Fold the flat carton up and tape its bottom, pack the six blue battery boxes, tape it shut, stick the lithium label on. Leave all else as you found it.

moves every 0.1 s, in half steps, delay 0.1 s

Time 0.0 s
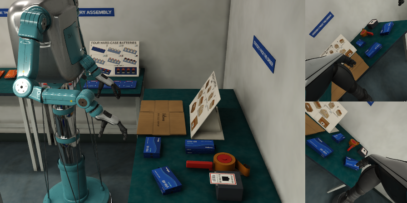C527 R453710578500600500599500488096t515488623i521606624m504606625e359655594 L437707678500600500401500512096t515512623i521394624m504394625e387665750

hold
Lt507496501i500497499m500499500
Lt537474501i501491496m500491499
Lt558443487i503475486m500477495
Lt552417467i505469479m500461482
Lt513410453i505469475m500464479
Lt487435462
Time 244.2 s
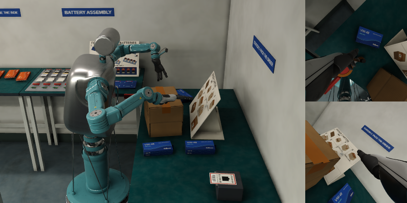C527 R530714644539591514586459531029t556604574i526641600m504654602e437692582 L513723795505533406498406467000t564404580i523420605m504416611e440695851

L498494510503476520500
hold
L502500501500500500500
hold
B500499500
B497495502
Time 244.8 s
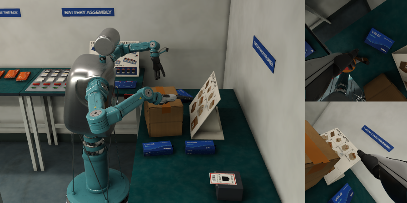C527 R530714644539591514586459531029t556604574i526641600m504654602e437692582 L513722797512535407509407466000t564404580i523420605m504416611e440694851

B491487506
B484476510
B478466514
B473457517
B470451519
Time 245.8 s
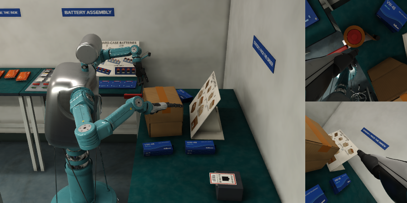C527 R515714617537591518582459540029t556604574i526642600m504654602e429692543 L480722767522535409513406467000t564404580i523420605m504416611e399694810

B479467514
B485476510
L501502503 B491487506
hold
hold
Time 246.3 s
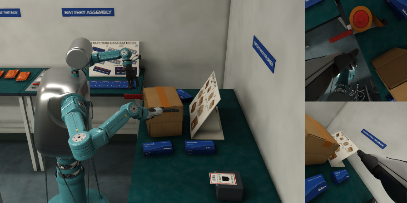C527 R510714608536591520580459543029t556604574i526642600m504654602e428692532 L469722756526535410514407467000t564404580i523420605m504416611e389694798

hold
hold
hold
hold
hold
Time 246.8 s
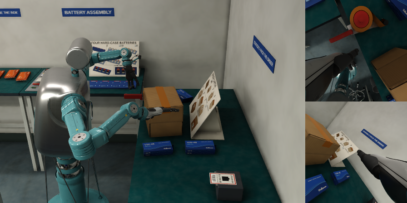C527 R510714608536591520580459544029t556604574i526642599m504654602e428692533 L470722757526535410514407468000t564404580i523420605m504416611e389694799

R499508542 L500516540
R497514587 L499532581
R499514611 L502542601
R499512611 L500544601
R497512608 L499546594
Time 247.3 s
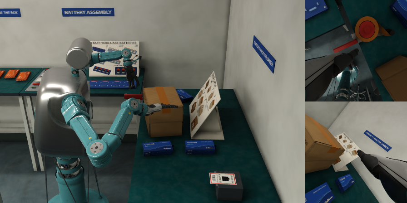C527 R510716626536591520580459543029t556604574i526642599m504654602e442709541 L470729773526535410514406468000t564404580i523420605m504416611e388695799

R497514608 L496554588
R497516608 L495568580
R496514607e560526600 L493574568
R496514607e552518601 L496550539
R496514606e543516602
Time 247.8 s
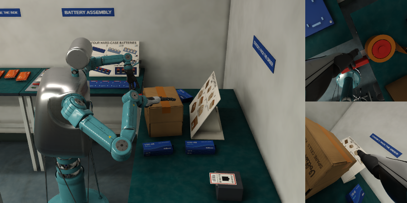C527 R509720657536591519580459543029t556604574i526642599m504654602e466722573 L469746794526535410514406468000t564404580i523420605m504416611e393701798

R498516606e534516603
R498516606e526510602
R496514607e520506600
R496514606e512502597
R498514602e506498592 L500500500
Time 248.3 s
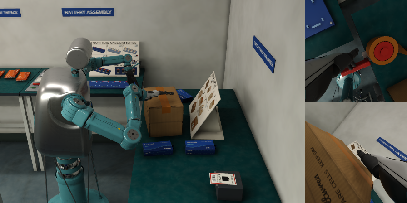C527 R508724685536591519580460543029t556604574i526642599m504654602e472725600 L469746794526535410514407468000t564404580i523420605m504416611e393701798

R497512591
R498508561
R500504528
R500502506
hold
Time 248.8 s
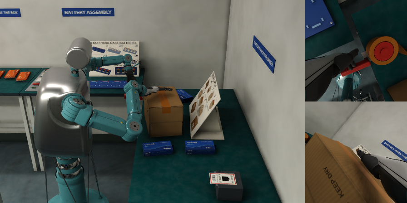C527 R508726699536591519580459544029t556604574i526642599m504654602e472724612 L469746794526535410514407468000t564404580i523420605m504416611e393701798

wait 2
R502500501
hold
R500500500
L501498503
hold
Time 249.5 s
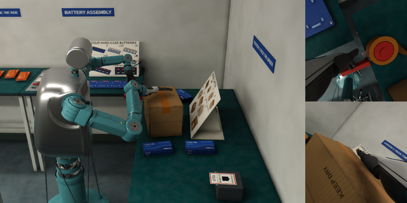C527 R508726699536591520580459544029t556604574i526642599m504654602e472724612 L469746794526535410514407468000t564404580i523420605m504416611e393701798

hold
hold
R497524501
R497544501
R497544501
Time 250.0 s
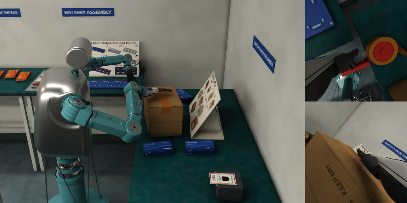C527 R508731699536591520580459544030t556604574i526642599m504654602e471727611 L469746794526535410514407468000t564404580i523420605m504416611e393701798

R498532499
R498518499
R500512500i501500500
Rt502499501m501497503
Ri501499500
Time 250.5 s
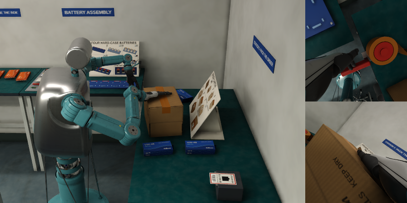C527 R507734699537590521580457543032t556604574i526645595m504655599e470729610 L469745794526535410514407468000t564404580i523420605m504416611e393701798

Rm501496504
Rt501500501 L500522496
R500510500t499500501i501499501m500497504 L495558490
Rt498501501i501499500m500497504 L494580483
Rt498500501i501499500 L495578474
Ri501498500m500496505 L496556464500498500500
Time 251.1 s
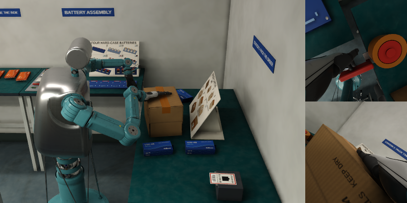C527 R508734699538590521579457543031t556604574i527645596m504655600e470729610 L468757792526535410514406468000t564404580i523420605m504416611e392704797

Rt499500500i501499499m500495506 L497530452
Ri501500498 L498510450
Ri501499499 L499502452
Rt499500501i500498501 L498498465
Rt498500501i500501499
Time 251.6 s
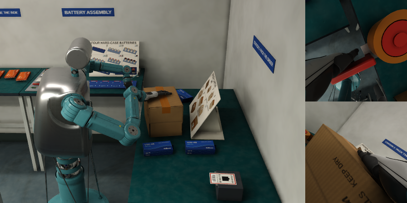C527 R508734699537590521580457543031t555604574i528644593m504655600e470729610 L467763779527535410514406468000t564404580i523420605m504416611e388703798

Ri499499503m500494507 L501500498
Rt500500501
Rt499500501i499499503m501493507 Li499513493m501515492
Rt500500501i499500500
Rt501499501i499499502m501493507 Li499512492m500514492
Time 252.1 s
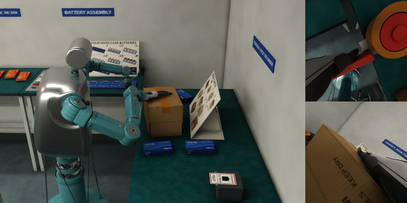C527 R507734699538590521579457543030t554605574i527645595m504655600e470729610 L467763778527535410515406468000t564404580i523422604m505419610e388703798

Ri500498503m501493508 Li500510491m500512490
Rt502499500i500498503 Li500509491m500510490
Ri500497503m501492509 Li500501500m500509489
Ri499497503 Li500501498m500501498
Li500502498m500502497
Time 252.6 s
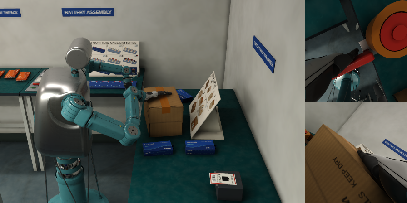C527 R508734699538590521579457543030t555604574i527644596m504654601e470729610 L467763778527535410515406468000t564404580i522438593m505440592e388703798

Ri499497503 Lt498499499m500502497
Lt497498499i500504496
Ri499497504m500492509 Lt497498499i500504495m500504494
Lt496498499i500504495m500503494
L500502500i500503495m500503495
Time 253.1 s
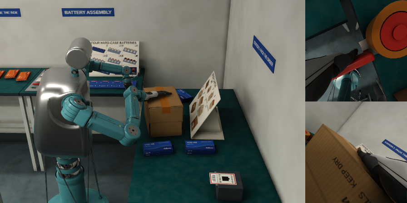C527 R508734699538590521579457543030t555604574i527644596m504654601e470729610 L467763778527535410515406468000t562403579i522443588m505443587e388703798

Lt498500500i500503495m500502495
Rm501491508 Lt503502501i500503495m500502495
Ri500497503 Lt505503501m500502495
L502502501i500503495m500502495
Ri500497503m501492508 Lm500501495
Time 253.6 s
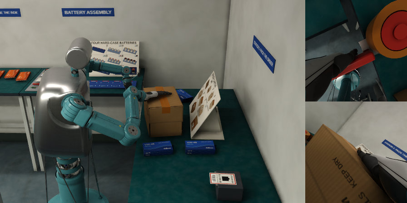C527 R508734699538590521579456543030t556604574i527644597m504653602e470729610 L467763778527535410515406468000t562403579i522446584m505447579e388703798

Rm501491508 Li500502495m500501495
Rm501491509 Li500502495m500501495
L501502498i500502495m500501495
Rm500491509 Li500502495m500501495
Rm500491510 Li500502495m500501495
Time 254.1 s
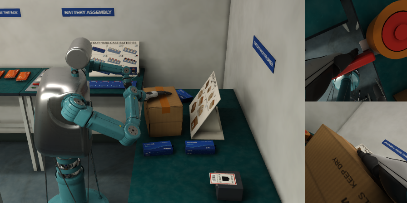C527 R508734699538590521579456543030t556604574i527643597m504653602e470729610 L467764779528535410515406468000t564404578i522449581m505449575e388703798

Li500502495
Rm501491509 Li500502495m500501495
Rm501492508 L500498500i500502495
L500482500m500501495
L501462498i500502495
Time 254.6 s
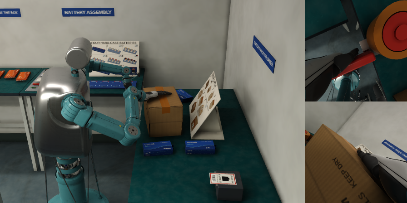C527 R508734699538590521579456543030t556604574i527643597m504653602e470729610 L467763779528535410515406468000t565404578i522451580m505450574e388703798

Ri499497503 L501442498m500501495
L500428500i500502495
L501416503m500500495
Ri499497504 L502410501i500502495m500500495
L502404501m500500495
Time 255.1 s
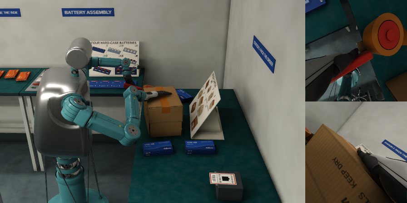C527 R508734699539590521579456543030t556604574i527643597m504653602e470729610 L467744778527535410516407468000t563403578i522453579m505454571e386697799

L506400502502504494500t501501502m500500494
Rm500493508 L516410504508516484500i500502495
Ri499498503 L526428506516530470500
L532442506521540461500m500499494e526498499
Ri500498502m501494507 L536448505525542458500i500501494
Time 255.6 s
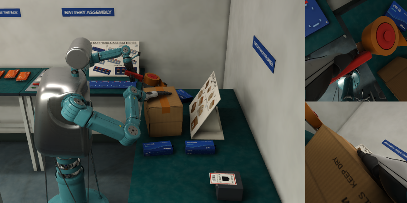C527 R507734699538590521579456543030t556604574i526644597m504654602e470729610 L470723779516540410493409459000t562403579i522454578m505455571e390695799

L536450505527544457500
Ri500497503 L536450505527544457500
Ri500498502m501493507 L536448505529542458500
Rm501493507 L536448505531542458500i501501494
Rm501494506 L536446505532542461500
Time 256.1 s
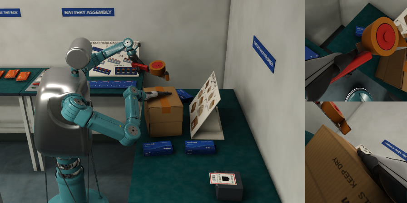C527 R508733699539590521579456543029t556604574i527643598m504653603e470729610 L479710781499559419446432451000t562403579i522454578m505455570e400695797

L535446505534542462500
Ri500499501m501494505 L535446503534542462500i500501494
Ri500499500 L535446503536542462500
Ri500499500 L535446503537540465500m501499494
Ri500499500m500493506 L533446502539538466500
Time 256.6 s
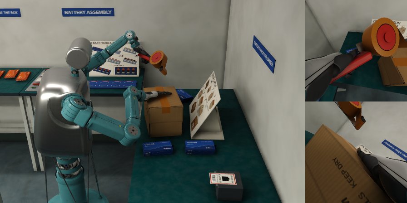C527 R508733699539590521579456543029t556604574i527643598m505653602e470729610 L488697783494583445412469463000t563403579i522455578m505456570e410692795

Ri500499499m500493507 L533446502539538466500
Ri500500498m500492507 L532446499541538466500m500499494
Ri500501497 L532446499542536469500
Ri500502496m501493507 L532446499544534470500
Ri500502495m501494507 L533446502545534472500i501501494
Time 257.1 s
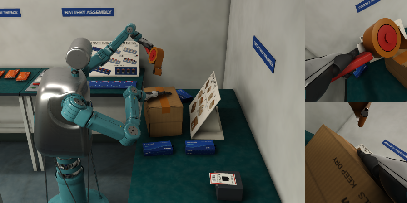C527 R508734699538590521579456543030t556604574i527644597m504653601e470729610 L497684785507598482401506491000t564404579i522456578m505456570e417687792

Ri501503494m500494507 L532446501547532473500
Ri501503494 L532448499549530474500
Rt499500500i500499500m500493508 L532450495548528475500i500501493e507482494
Ri500498503 L532454467537520482500
L529456436525512490500
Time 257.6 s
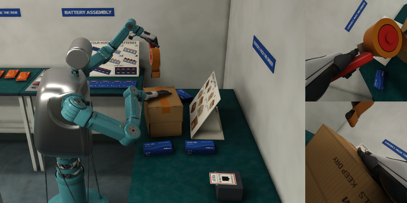C527 R507734699538590521579457543031t555604574i527646592m504654601e470729610 L505672785526595518405522521000t565404579i522456578m505456570e421683790

Rt501500500i500499503 L527460407517506496500m500499494
Ri500498503m501492509 L526464392511502500500
Rt501500501i500499502 L524466387506500500500
Ri500499502 L524464385506498500500m501498493
Rt499500501i500499502 L524466387506498502500
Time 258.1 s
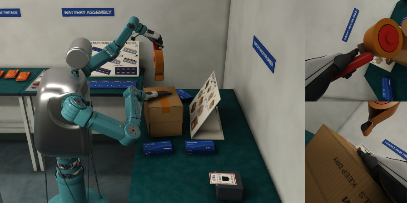C527 R507734699538590521579456543031t556604574i527645595m504654601e470729610 L513661757530590532406521529000t565405579i521457578m504457569e436674777

L524470385506500502500
Rt500500501i499498502 L523478384508500501500i501500493
Rt501499500e501498503 L521486384511500500500e539462425
L517496382513502501500e534462423
Rt499500500e504494501 L515502382512502502500
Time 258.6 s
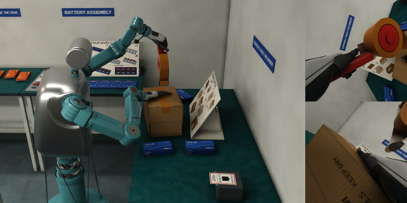C527 R508734699538590521579456543031t557603574i527644596m504654602e470729610 L518656727528586542406516530000t565405579i522457578m505457569e448663758

Ri500498502m500492508 L514506379512500502500
L514506379511500500500e520468407
Rt498501500i500498502 L512508385511500500500e511468408
Rt501500500 L512506400510500502500
Rt501500500 L507504432
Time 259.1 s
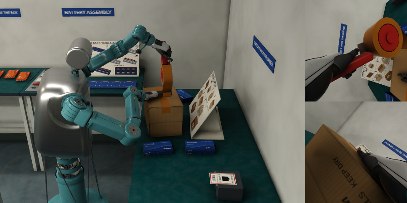C527 R508734699538590521579456543030t555604574i527644596m504653602e470728610 L521658697526580554406510532000t566405579i522457578m505457570e452656733

Ri499498503 L504502467500502500500
Rm500492508
Rt501500500 L502498501
hold
Rt499500500i500498502
Rt497501500i500497503
